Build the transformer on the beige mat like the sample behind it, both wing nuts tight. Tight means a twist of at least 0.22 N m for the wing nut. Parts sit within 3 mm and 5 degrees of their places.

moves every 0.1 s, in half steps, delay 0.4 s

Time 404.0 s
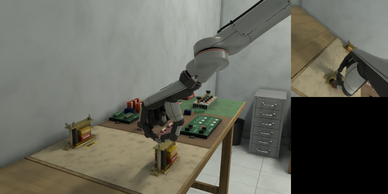C513 R515576435500600500411500545000t524551655i526579657m510564589r486560580l469559573e635459430

R504502502496500505500
R504502502496500505500
R502504503
R502504503
R501504502
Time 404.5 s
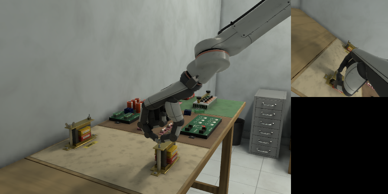C513 R515576435498600498410499545000t524551655i526579657m510564589r486560580l469559573e636458430

R503506500
R503508500
R503508500
hold
hold
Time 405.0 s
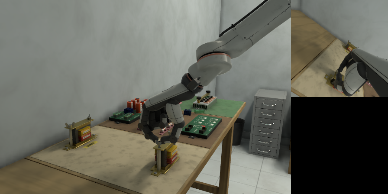C513 R515578435497600497411498545000t524551655i526579657m510564589r486560580l469559573e636458430

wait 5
Rt501504498i500497498
Rt500499500i500499500
Ri500501500
Rt500498500i500502500
Rt500497500i500503500
Rt500496500i500504500
R501498502t500492500i499510500m500499506r500500504l501498503
Rt500495500i499508500m500499508r500498505l501496505
Rm499499508r500496506l501498507
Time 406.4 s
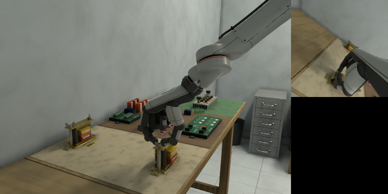C513 R515579435497600497411498545001t524550655i526580657m510564589r486560580l469559573e635459430

Rm499500509r500498507l500499504
Ri500500499m499500508l501500503
Rm500500503r500500506l501500502
Ri500499499m500500503r500500503l501500502
Rm500500502r500500503l500500502
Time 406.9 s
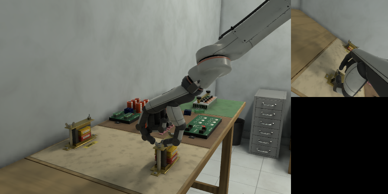C513 R515579435497600497411498545012t524543655i525590657m509562597r486557586l469556578e635459430

Rr500500502l500500503
R501496502m500500502
R501492502t500494500i499506500l501500502
R503488500
R503480498500506500500
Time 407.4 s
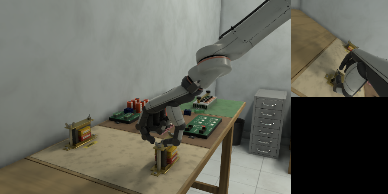C513 R515579435497600497411498545012t524543655i525590656m509562604r486557593l469556582e635459430

R503474493499518498500t499493500i499507500
R503470488500532497500t500497500i500503500
R504470482500540497500t498493505i498507505
R503474480502544496500t500498500i500501500
R503478480502548496500t497494507i498506507
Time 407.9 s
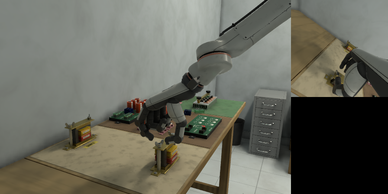C513 R515576435497600497413499550021t524537655i524597657m509562606r486557594l470556584e636458430

R505484479502548496500t497493513i499509516
R506492481502546496500t499489518i499509518
R503498483502542496500t501492513
R502502486502534496500t503496506i500504504
R503502490500524497500
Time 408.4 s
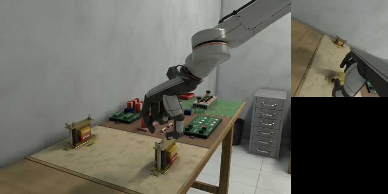C513 R516569430498600499441500581035t521528663i522607666m509562606r486557594l470556584e632460426

R504500495t500499500
Rt499498500
Rt498498500
hold
hold
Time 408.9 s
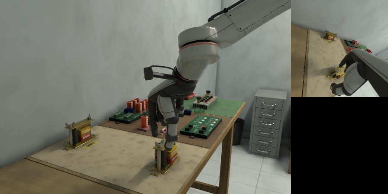C513 R516569426500600500465500594047t523520676i521615678m509562606r486557594l470556584e624463422

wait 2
R504512502
R505524504
R509524506
R515514507
R524504505
R532500499
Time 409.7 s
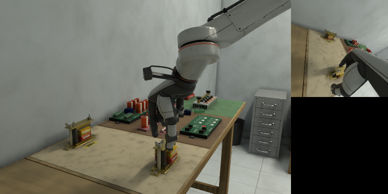C513 R517571426500600500464500593049t521518676i521615678m509562606r486557594l470556584e623463422

R529498489
R524498478i500498500
R514498472
R503498470i500495499
R489498471i500494499
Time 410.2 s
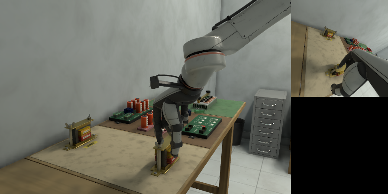C513 R521574427500600500464500593050t521518676i522617678m509562606r486557594l470556584e626462422

R478500476
R470498490i501495500
R468498501
R473498514i501499501
R479500525i501502501
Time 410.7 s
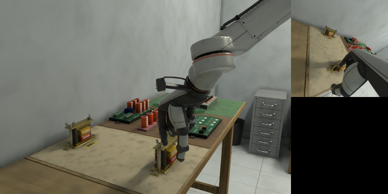C513 R523574420500600500465500594050t521518676i521616677m509562606r486557594l470556584e626462420

R488500531i501504501
R501500532500500500500i501506500
R515498531i500507500
R525498524i499508500
R532498514i498507500
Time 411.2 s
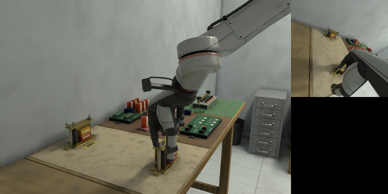C513 R516574421501600500465500594046t521518676i521609678m509562606r486557594l470556584e621465419

R535498504
R532498489
R526498478i499498500
R514500472i499496500
R503500470i499494500
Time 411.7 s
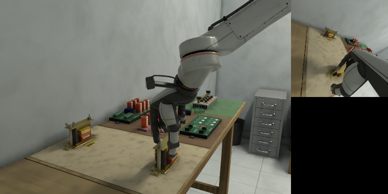C513 R520574427500600500464500593051t521518676i522619678m509562606r486557594l470556584e625462422

R492500471i500493500
R481498477i501492500
R471496487i502492500
R469498498
R472498513i502498501
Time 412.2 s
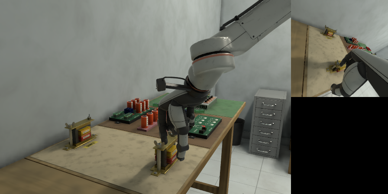C513 R523575421501600500465500594052t521518676i519621678m509562606r486557594l470556584e626462420

R478500524i502501501
R487498529i501503501
R499500533i501505500
R512498531i500507500
R522498526i499508500
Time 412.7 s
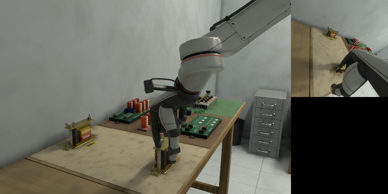C513 R517574419501600501465500594047t521518676i521610678m509562606r486557594l470556584e621465419

R532498516i498507500
R536500506
R534498493i498502499
R528498480
R516498471i499498499
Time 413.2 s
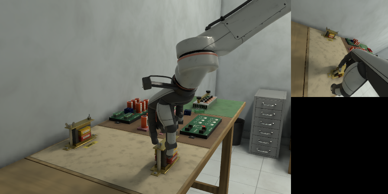C513 R517574426501600500464500593048t521518676i523613678m509562606r486557594l470556584e622464421

R506500468i500495500
R493500473i500493500
R482498476i501492500
R472496486i502492500
R468498496i503494501
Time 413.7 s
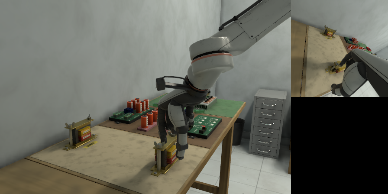C513 R524575424500600500465500594052t521518676i521622677m509562606r486557594l470556584e627462421

R469498512
R476500522
R487498529i501503500
R498500531i500505500
R511500532i500507500
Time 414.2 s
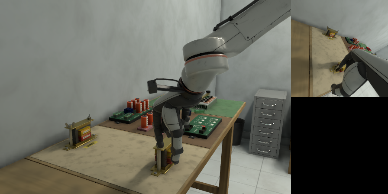C513 R518575419501600500465500594047t521518676i521611678m509562606r486557594l470556584e621465419

R522498526i499508500
R530496518i499507500
R535498507i498506500
R534498493
R529500482i498500500
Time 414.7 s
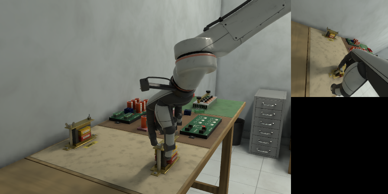C513 R516575426501600500464500593047t521518676i523611678m509562606r486557594l470556584e622464421

R518498474i499497500
R508500470i499495500
R495500469i500494500
R487498475i500492500
R488496487i502492500
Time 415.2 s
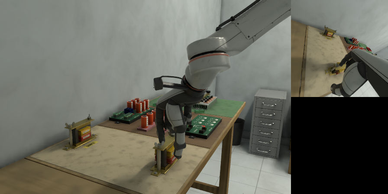C513 R523575425500600500465500593052t521518676i521621678m509562606r486557594l470556584e627462421

R494498495i502493500
hold
Ri502498501
hold
Ri501501501
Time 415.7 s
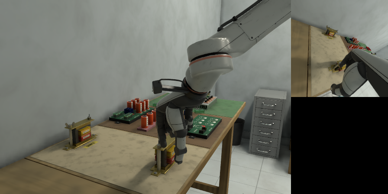C513 R522575419501600501465500594049t521518676i520615678m509562606r486557594l470556584e624463419

R497498502i501501500
R486498501i501502500
R474500502
R471500511i501503500
R476500522
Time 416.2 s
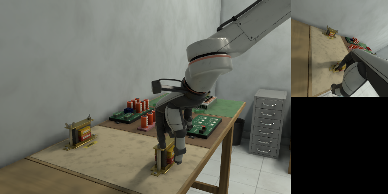C513 R521575419501600500465500594047t521518676i521612679m509562606r486557594l470556584e624463419

R488498531i500504499
R501498532i499505499
R512498531i499507499
R520498525i499506500
R526498516500502500500i499505500
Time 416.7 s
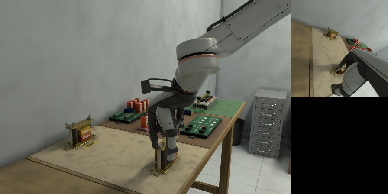C513 R516575421501600500465500594047t521518676i522612678m509562606r486557594l470556584e620465419

R525500507500506500500
R520500498500512500500
R511498492500522500500
R498498487500546500500i499497501
R484500485502568499500i499496501
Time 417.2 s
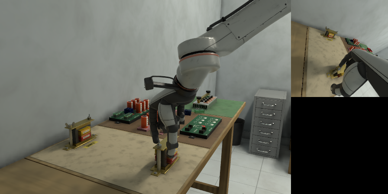C513 R519575427501600500465501594051t521518676i522618678m509562606r486557594l470556584e624463422

R475500483502576499500i499494501
R471502484499578498500i499493500
R469502488499574498500i500491500
R469502491499568498500i500489500
R469502495498562501500i501487500
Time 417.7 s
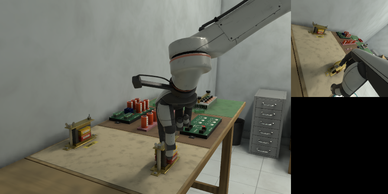C513 R518575424500600500505500600052t521518676i521621678m509562606r486557594l470556584e610471417

R472500498498552501500i502484500
R476500498498540501500i502481499
R482500496498528501500i502477499
R486500495497518502500i502473499
R489498495497510502500i502470499
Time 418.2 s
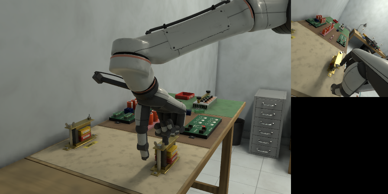C513 R511575423501600501560499580054t521518676i520626678m509562606r486557594l470556584e592487415

Ri502467499
R494500492498500501500i503464498
R494498492i503462498
Ri504460497
Ri504458496
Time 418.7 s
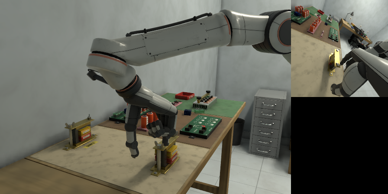C513 R507575424501600501578499562056t521518676i520629677m509562606r486557594l470556584e584498417

Ri504457495
R499498498i504455495
R513498511i504455494
R517494517i504457494
R519486519
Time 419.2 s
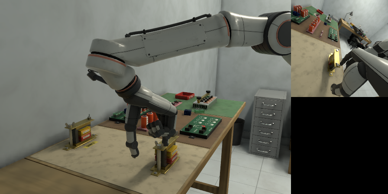C513 R507575424501600501579498562054t521518676i521626677m509562606r486557594l470556584e584498417

R511476515i504471494
R502466506i504478495
R499470498i502486496
Ri499511502
R502496503i497527505
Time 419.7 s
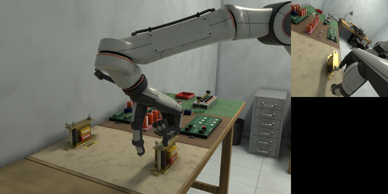C513 R512574428501600500579499562042t521518676i522601677m509562606r486557594l470556584e589490419

Ri497528505
Ri498518502
hold
hold
R504496502
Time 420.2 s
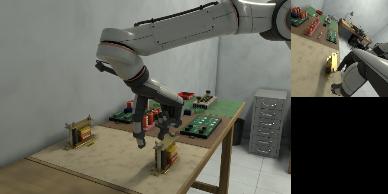C513 R512570428500600500578500562043t521518676i523603677m509562606r486557594l470556584e589489420

hold
hold
hold
R504480499
R509458499
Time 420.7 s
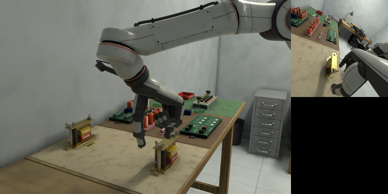C513 R512570428500600500578500562049t521518676i521615678m509562606r486557594l470556584e590489420

R521432492
R535420484
R548412478
R555418477
R548436480
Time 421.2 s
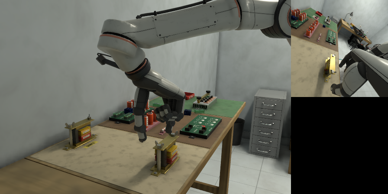C513 R514562427500600500578500562049t521518676i521615678m509562606r486557594l470556584e592486420

R532456486
R518480494
hold
hold
hold
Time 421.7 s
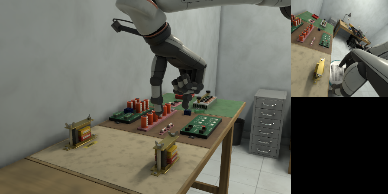C513 R525543422499600500578501562049t521518676i521615678m509562606r486557594l470556584e603476419

hold
hold
hold
hold
hold
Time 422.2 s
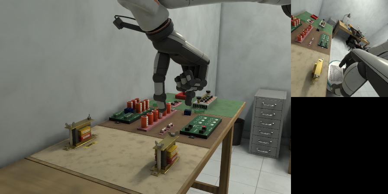C513 R525542422500600500578500562049t521518676i521615678m509562606r486557594l470556584e603476419

hold
hold
hold
hold
hold
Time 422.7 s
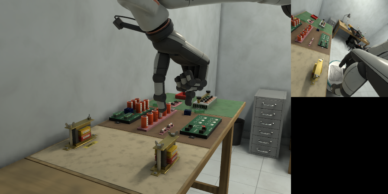C513 R525542422500600500578500562049t521518676i521615678m509562606r486557594l470556584e603476419

hold
hold
hold
hold
hold
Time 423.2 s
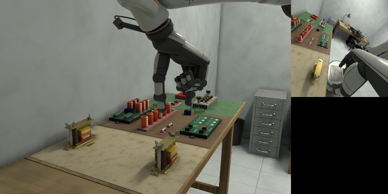C513 R525542422500600500578500562049t521518676i521615678m509562606r486557594l470556584e603476419

done
